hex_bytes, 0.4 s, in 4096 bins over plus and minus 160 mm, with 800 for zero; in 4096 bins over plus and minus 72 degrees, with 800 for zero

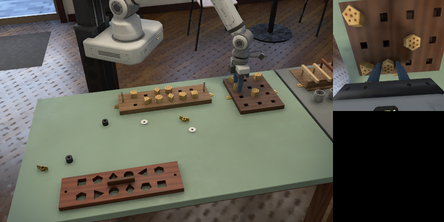R 283 823 1212, 0 100 0, 17 0 -99, 40. Base. Camera 1642, -3 62 79, 100 4 0

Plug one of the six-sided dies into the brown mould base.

8057FE801800800800D2C800800800
